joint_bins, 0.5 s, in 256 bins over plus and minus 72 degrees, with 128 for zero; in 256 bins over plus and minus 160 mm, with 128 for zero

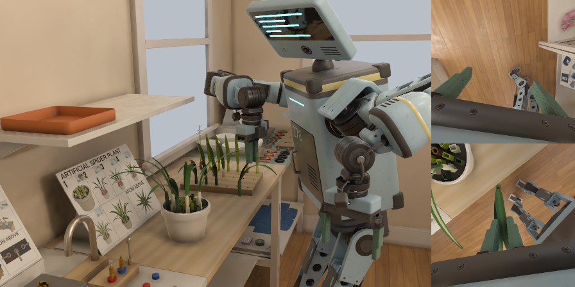R joints 110 13 -90 124 -80 87 159, 262 -3 282, -1 0 -100, -75 -66 1, 15. L joints 56 133 -73 136 97 -58 45, 137 524 227, -1 2 -100, 63 -78 -2, 110. Torso joints 504. Base. Camera 517 1375 686, -9 -97 -24, -99 10 -2

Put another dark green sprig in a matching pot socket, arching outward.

128 110 129 85 128 132 102 21 128 128 128 128 128 128 128 255 128 128 128 128
